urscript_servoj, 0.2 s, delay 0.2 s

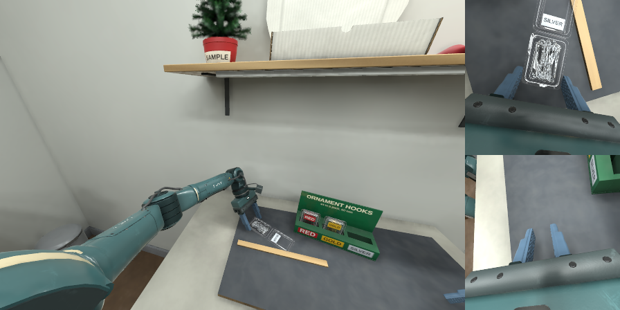R joints 64 52 -68 51 -60 93 -106, 506 -356 78, -13 68 -72, 98 18 0, 28. L joints 65 25 -64 46 -86 84 -90, 578 169 31, -13 -49 -86, -97 26 0, 68. Torso joints 436. Base. Camera 112 40 548, 82 40 -41, 44 -90 0
servoj([1.1243, 0.9087, -1.1952, 0.8876, -1.0482, 1.6222, -1.8465]) # right
rq_move(189) # right
servoj([1.1348, 0.4347, -1.1146, 0.8110, -1.4997, 1.4681, -1.5792]) # left
rq_move(98) # left
set_torso([0.436])
set_base([0.000, 0.000, 0.0000])

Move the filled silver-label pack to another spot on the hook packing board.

servoj([1.1038, 0.9072, -1.1952, 0.8886, -1.0479, 1.6057, -1.8588]) # right
servoj([1.1537, 0.4576, -1.1103, 0.8691, -1.4939, 1.4885, -1.5284]) # left
rq_move(106) # left
